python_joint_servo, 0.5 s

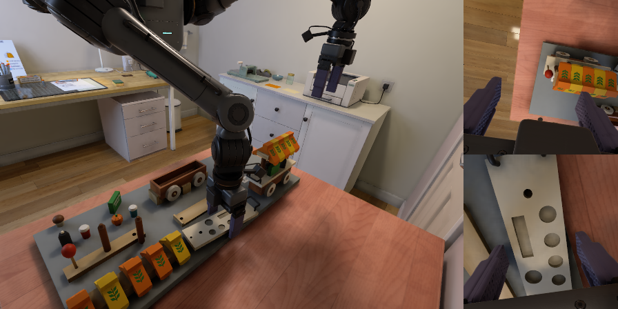R joints 88 9 -128 63 -54 15 -111, 572 -126 41, 0 0 -100, 99 -16 0, 83. L joints 120 22 -129 71 -74 34 135, 603 238 331, 0 0 -100, 0 -100 0, 94. Torso joints 623. Base. Camera 839 -454 486, -54 67 -51, 74 66 9
right.servo_j([1.538, 0.163, -2.236, 1.105, -0.944, 0.256, -1.942])
right.gripper.move(0.083)
left.servo_j([2.090, 0.379, -2.248, 1.247, -1.285, 0.600, 2.360])
left.gripper.move(0.094)
torso.move(0.623)
base.move(0.000, 0.000, 0.000)

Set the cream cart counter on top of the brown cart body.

right.servo_j([1.511, 0.168, -2.203, 1.082, -0.965, 0.236, -1.968])
right.gripper.move(0.049)
left.servo_j([2.088, 0.380, -2.248, 1.248, -1.283, 0.598, 2.361])
torso.move(0.625)
